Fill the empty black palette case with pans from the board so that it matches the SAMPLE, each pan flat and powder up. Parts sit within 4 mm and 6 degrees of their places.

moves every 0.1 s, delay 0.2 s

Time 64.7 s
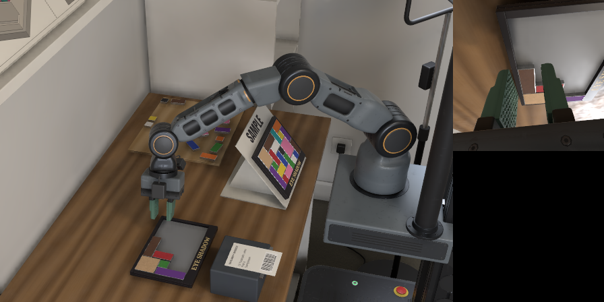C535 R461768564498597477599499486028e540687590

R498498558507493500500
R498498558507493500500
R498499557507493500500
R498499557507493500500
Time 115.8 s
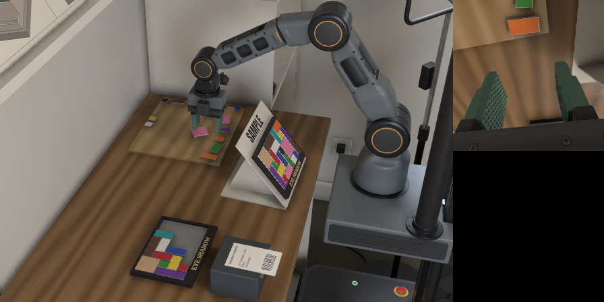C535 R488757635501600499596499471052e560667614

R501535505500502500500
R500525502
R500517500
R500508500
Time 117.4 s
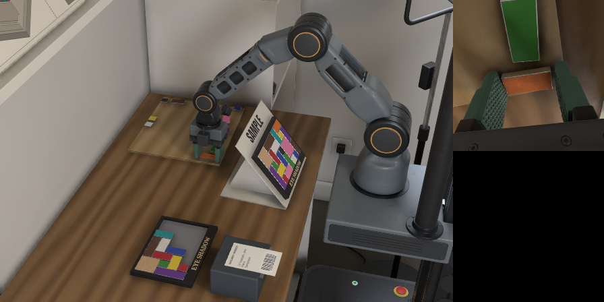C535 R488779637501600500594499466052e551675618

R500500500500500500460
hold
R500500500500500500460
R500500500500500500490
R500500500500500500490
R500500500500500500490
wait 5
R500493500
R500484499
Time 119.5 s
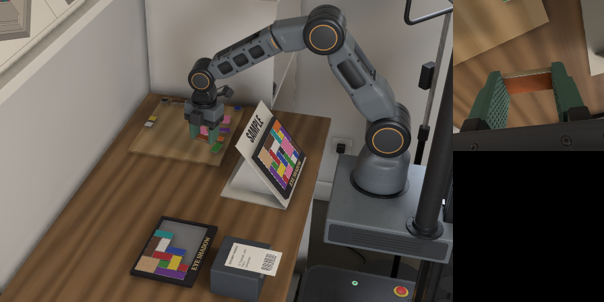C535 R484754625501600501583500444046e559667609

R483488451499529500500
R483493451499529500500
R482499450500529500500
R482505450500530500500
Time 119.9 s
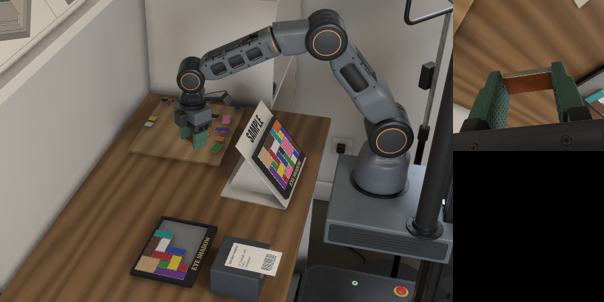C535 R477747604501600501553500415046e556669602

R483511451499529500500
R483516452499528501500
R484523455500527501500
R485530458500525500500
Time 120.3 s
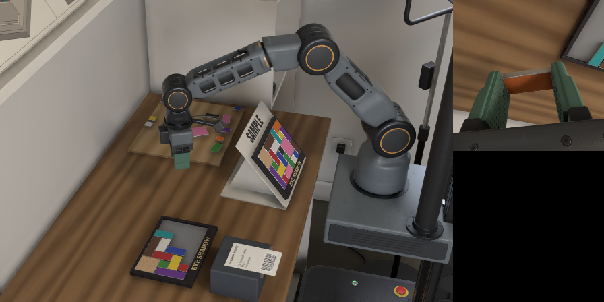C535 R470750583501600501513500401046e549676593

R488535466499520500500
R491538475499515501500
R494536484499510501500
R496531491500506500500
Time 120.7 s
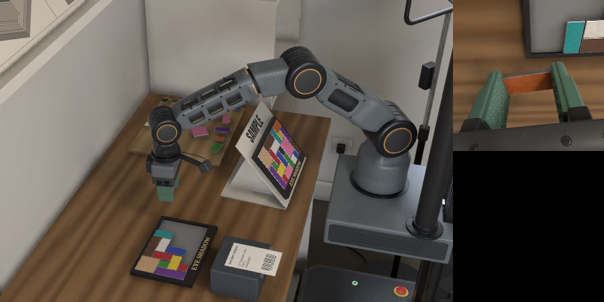C535 R464763566501600501480501402046e541687585

R498523496
R499516499
R500508500
hold
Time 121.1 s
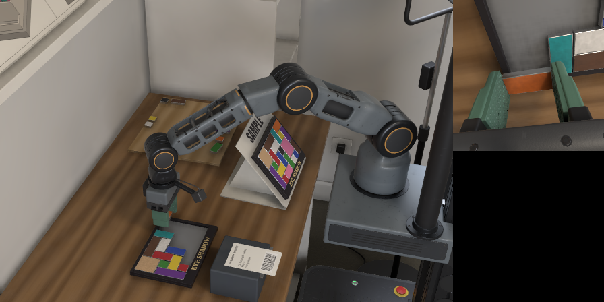C535 R462775563501600501473501404046e538693583

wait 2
R500501501
R500503501499501501500
R500505501
R499504501500500500500
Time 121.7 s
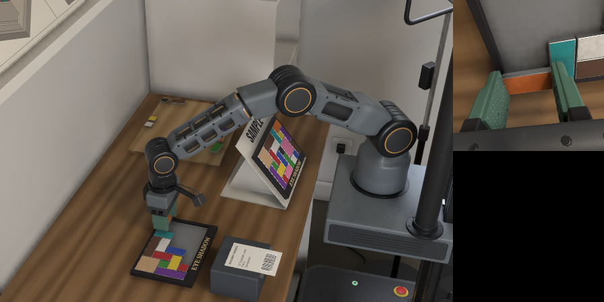C535 R463777563501600501473501404046e538693584

R499503500
R499501500500500500510
R500500500500500500505
hold
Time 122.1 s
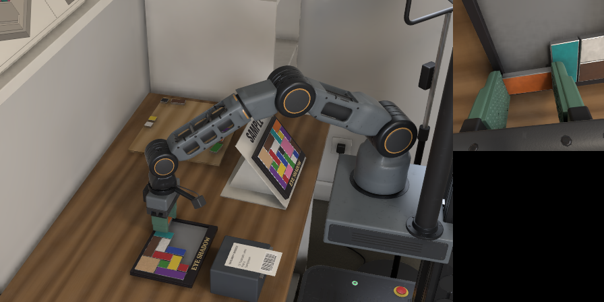C535 R462778563500600500472500404046e537694583

hold
hold
hold
hold
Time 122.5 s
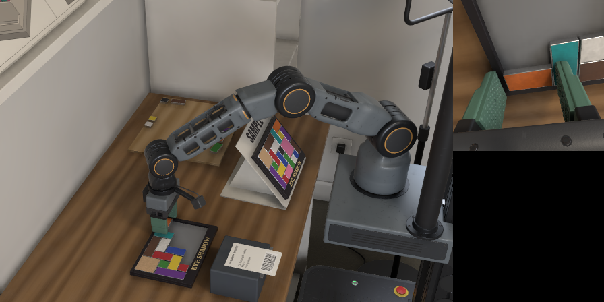C535 R462778563500600500472500404051e537694583

hold
R500493503500502500500
R500487507500504499477
R499485519499511497500
R498486531498518496500
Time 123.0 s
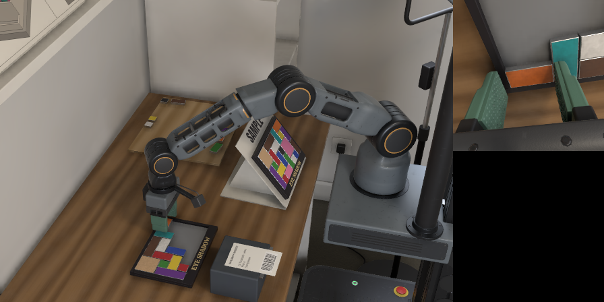C535 R462776564501600500469501405051e538693584

R498488541496524495500
R499491546496527494500
R498493548495529493500
R497494548494529494500
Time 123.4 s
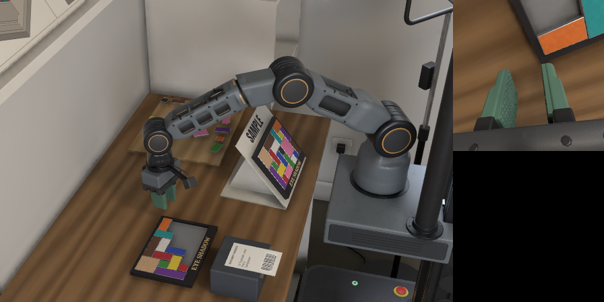C535 R461770580507600494440500420028e537691593

R497495548494529495500
R497496548494529496500
R497497547493529497500
R496497547493529497500
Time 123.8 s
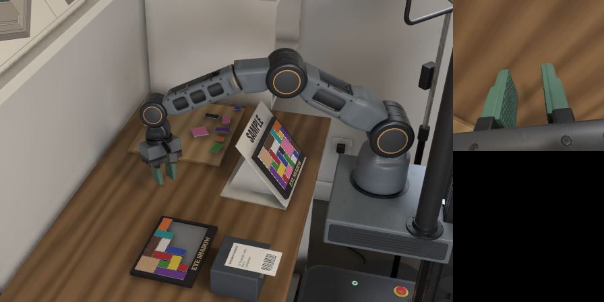C535 R460768601510598482412500453028e536692605

R495497547493529498500
R495498548493529499500
R495498548492528500500
R495498548492528501500
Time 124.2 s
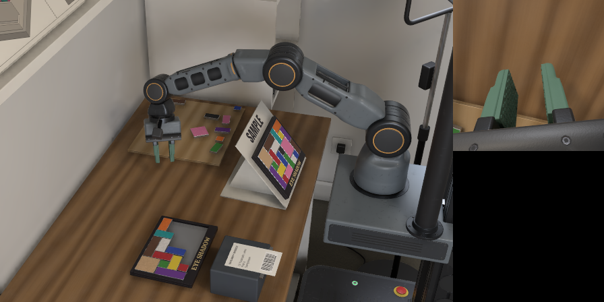C535 R458767621502595468400500495028e536694618

R494498548492529502500
R495498549493529502500
R495499549493529503500
R494499549494529504500
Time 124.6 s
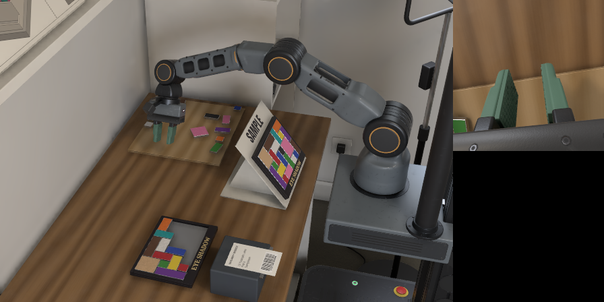C535 R456766642485590460407500537028e539697629

R494500549494529505500
R493500550494529505500
R494500551495529506500
R494500552496529507500
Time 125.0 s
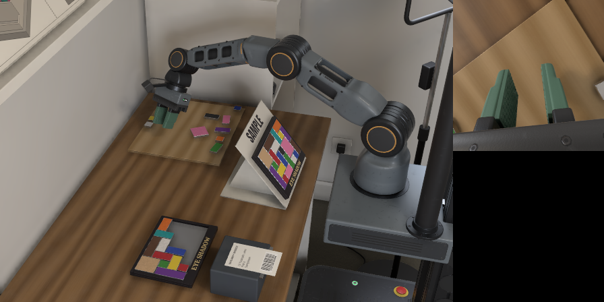C535 R453766663462585464431500572028e542700639

R494501551497529507500
R494502551497529507500
R495502552498529508500
R495503552499529508500
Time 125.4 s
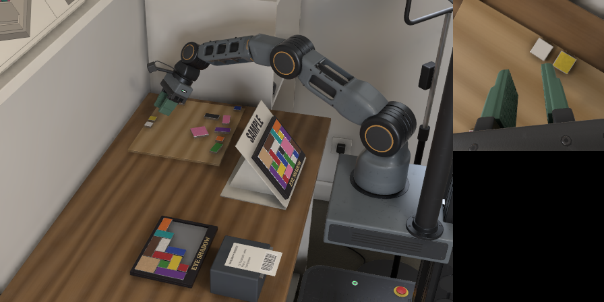C535 R451767685442579480468500595028e545703646

R495504550500528507500
R496505547500526507500
R497505541501522506500
R497506532502518505500
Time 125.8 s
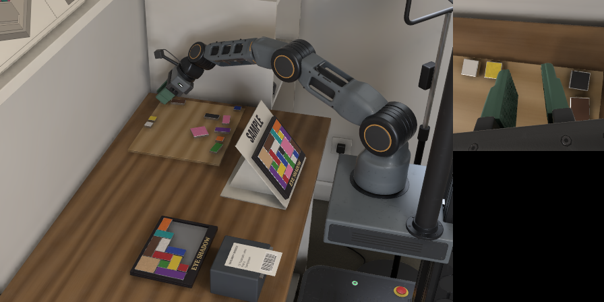C535 R449768707430572506509501600028e546710651

R497508522502513503500
R499508514501508502500
R499505506
hold
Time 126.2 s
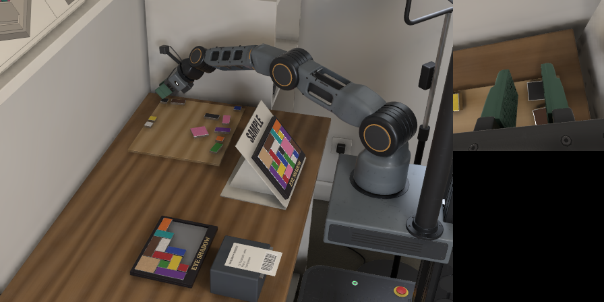C535 R448772717430568521529500596028e545716653

hold
hold
hold
hold
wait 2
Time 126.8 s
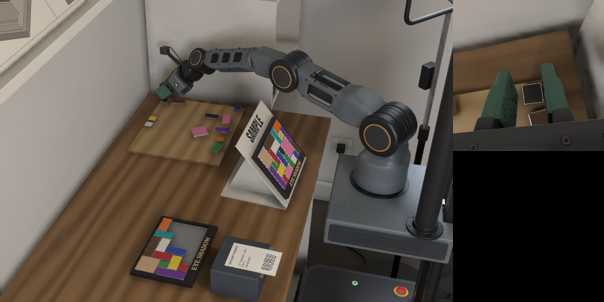C535 R448772718430568521529500596028e545717653

hold
R499504500
R499509500
R499511500
R500509500
R500506500
R500504500
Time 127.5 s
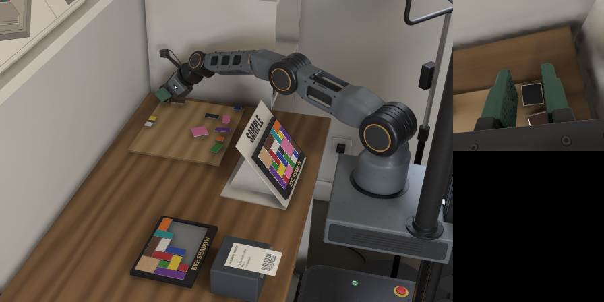C535 R448775718430568521529500596028e545720653

hold
hold
R500499500500500500472
hold
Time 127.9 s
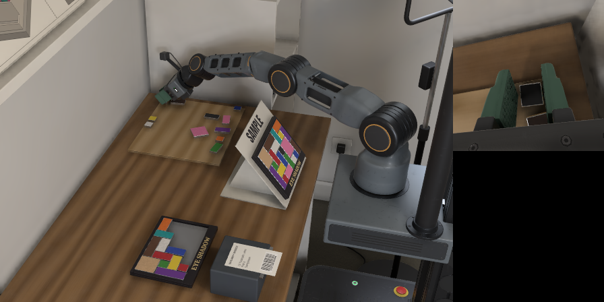C535 R448777718430568521529500596028e544721653

hold
hold
hold
hold
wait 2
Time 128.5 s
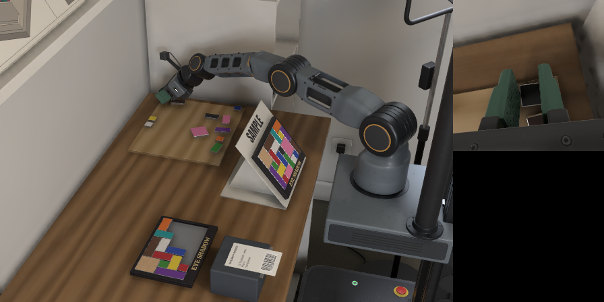C535 R448777718430568521529500596022e545720653

R500493500
R500485497500499500500
R502476488500497500500
R503472477500494500500
R504471464500491500500
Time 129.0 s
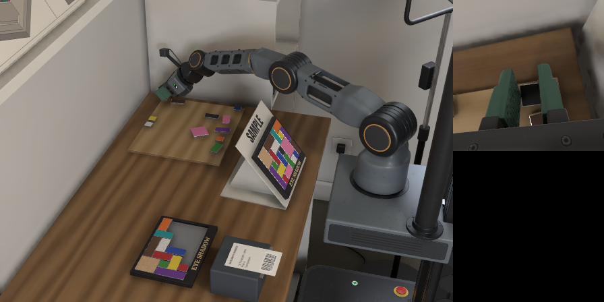C535 R448771716429568520527500596022e545714652

R504475454500488500500
R504480448500487500500
R505484445500486499500
R506487444500485499500
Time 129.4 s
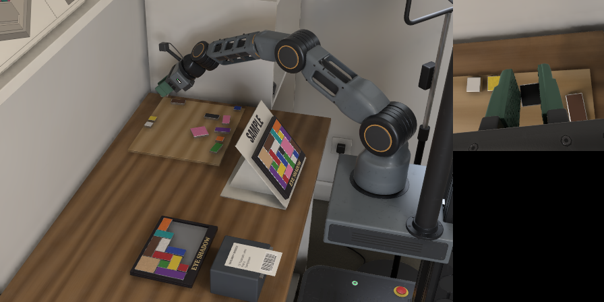C535 R449760698426567509512500599022e549695644

R506489443499485500500
R505491444499485500500
R505493443500484499500
R506494442500484499500
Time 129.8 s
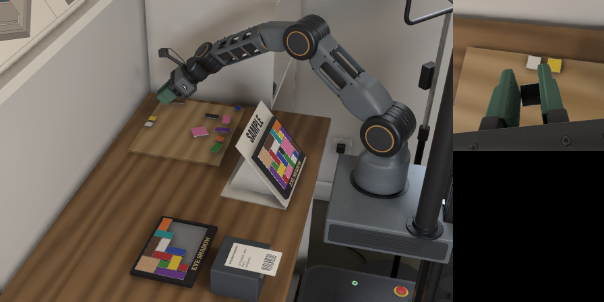C535 R452755674426567493491500600022e552682635

R506495443500485500500
R506497443499485500500
R506498442499485500500
R506498442500485500500
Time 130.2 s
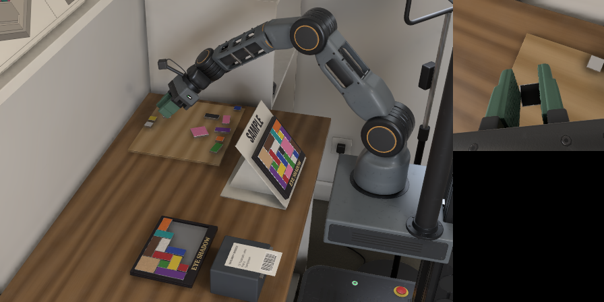C535 R455752649430567477469500595022e555675627

R506499443500485499500
R506500443500485499500
R506501443500485500500
R507501443499485500500
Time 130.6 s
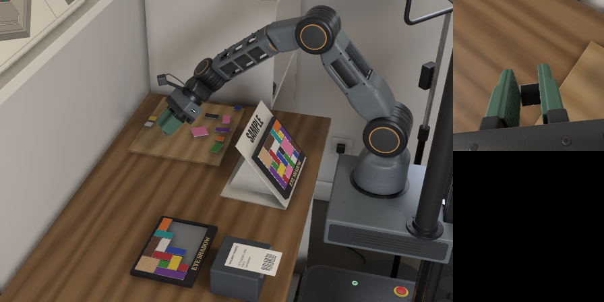C535 R457752625437568463449500586022e556671619

R507502443499485500500
R507503444500485500500
R507504444500485500500
R507506444500485500500
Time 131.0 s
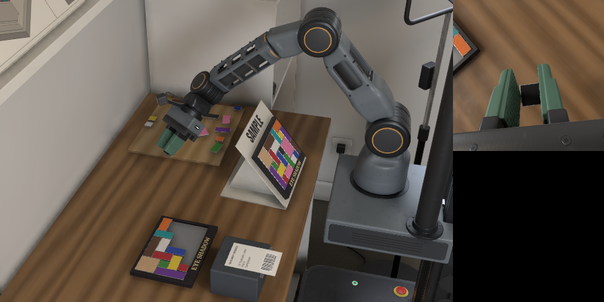C535 R460753600446568450432500573022e556670612

R508507444500485500500
R507508445499485500500
R507509445499485500500
R507512446500486500500
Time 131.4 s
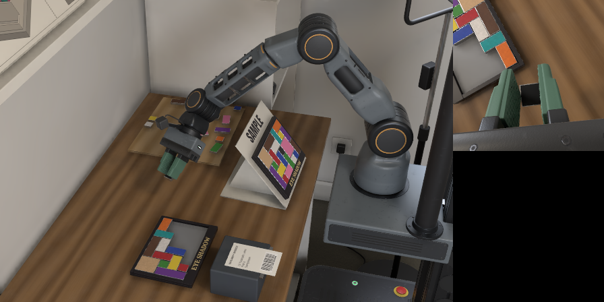C535 R464756576459567439417500556022e553671604

R508514447500486500500
R507518451500487500500
R506520457499488500500
R504522466499491500500
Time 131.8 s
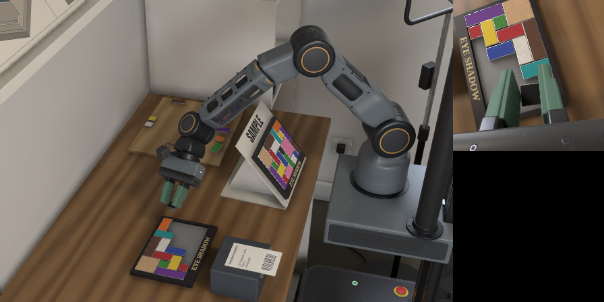C535 R467762554472568432407500538022e548676595

R503522476500494500500
R502519487500496500500
R501514494
R500508499
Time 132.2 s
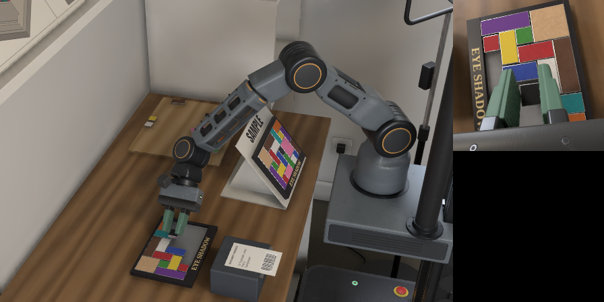C535 R468771542480567429404500528022e543683590

hold
hold
hold
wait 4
R501501500
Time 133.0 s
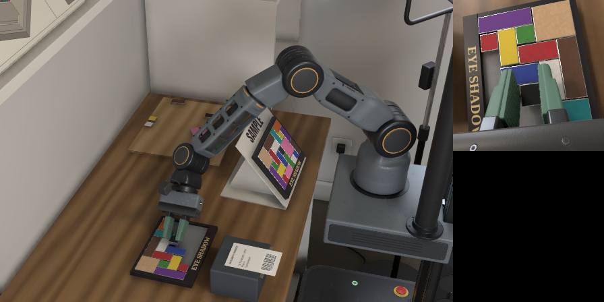C535 R468773542480567429404500527022e542684590

R501503500
R500504500
R499504500
R499502500
R499501500
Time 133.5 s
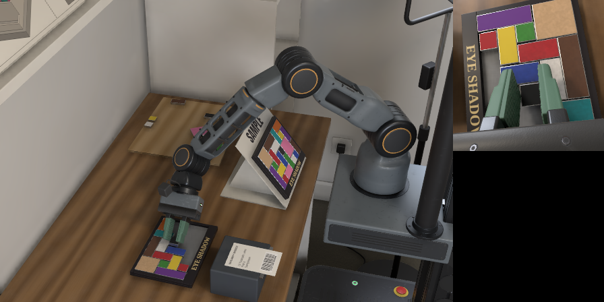C535 R469774542480567429404500527022e542685590

R499500500500500500510
R500500500500500500505
hold
hold
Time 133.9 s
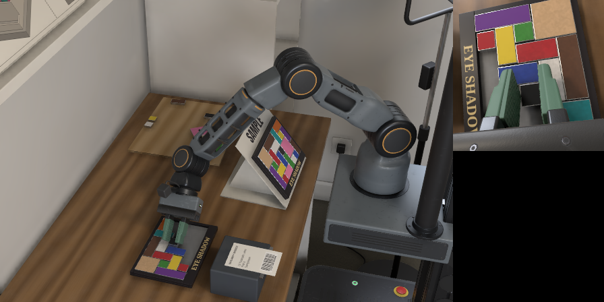C535 R468775542480567429404500527022e542685590

hold
hold
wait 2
R500493501
R499485503500501500500
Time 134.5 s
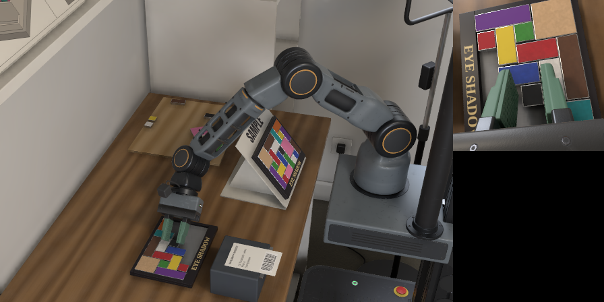C535 R468775542480567429404500527027e542685590

R498477511501504499500
R496474521501507499500
R493475534501510500500
R490478545502513500500
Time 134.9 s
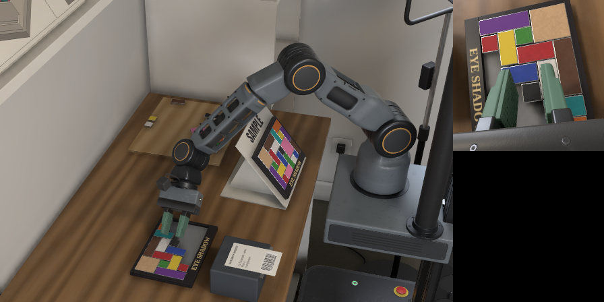C535 R468768545478568430405501531027e546680592

R490482551502515499500
R490485552502516498500
R489488553502516498500
R489491553502516499500
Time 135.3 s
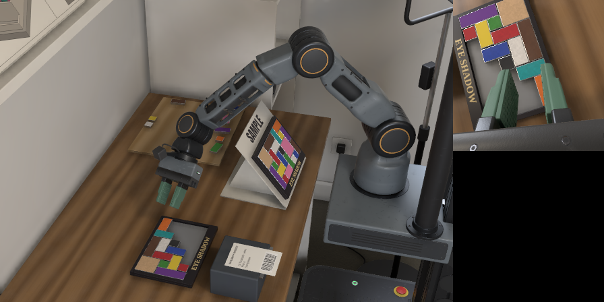C535 R464759565465570438413500549027e551673600

R489493554502517499500
R489494554502517499500
R489495555502516499500
R490497555502516498500
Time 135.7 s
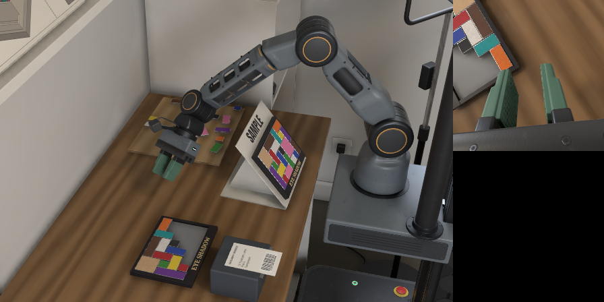C535 R459755588452572450428500569027e553671607

R490498555502517498500
R489499555502517498500
R490500555501517498500
R490501555501517498500
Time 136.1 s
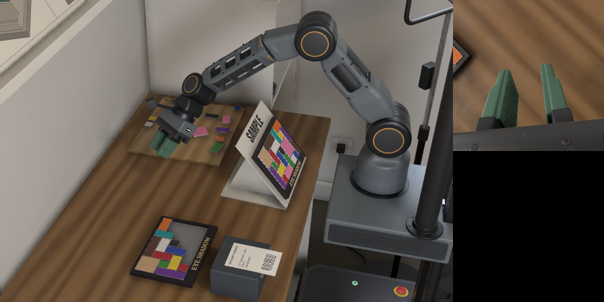C535 R454754611444575464447500585027e553672614

R490502555501517498500
R490503555501517498500
R491504555501517498500
R491505555501516498500
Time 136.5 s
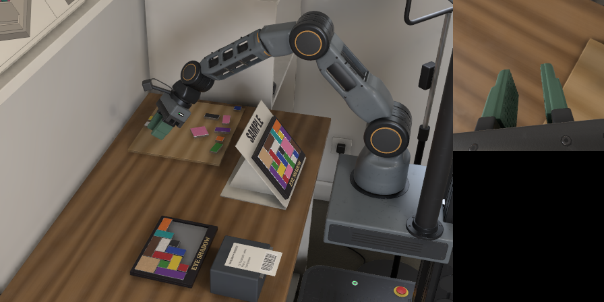C535 R450754635439577480469501595027e551676621

R490507555501516498500
R491509554501517498500
R491510553500517499500
R491513552500516499500
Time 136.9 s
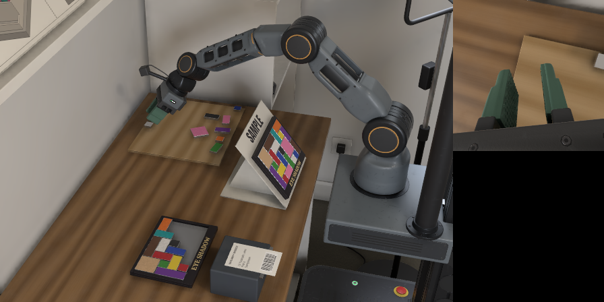C535 R446757658439579496493500600027e547684629

R492517549500515498500
R493519544500513498500
R494520534500510499500
R496521523500507499500
